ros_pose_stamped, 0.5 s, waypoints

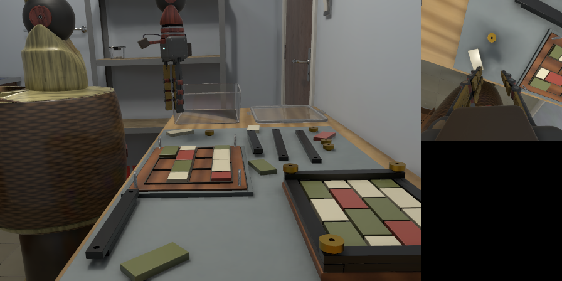R 341 -83 112, 0 -2 -100, 11 -99 2, 48. Camera 140 -1132 268, 26 93 -24, 96 -28 -3
pose: {position: {x: 0.3407, y: -0.0833, z: 0.1115}, orientation: {x: 0.999, y: 0.053, z: -0.001, w: 0.009}}
gripper: {position: 0.0479}

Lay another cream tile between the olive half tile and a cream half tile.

pose: {position: {x: 0.3589, y: -0.0270, z: 0.0636}, orientation: {x: 0.991, y: 0.132, z: 0.003, w: 0.003}}
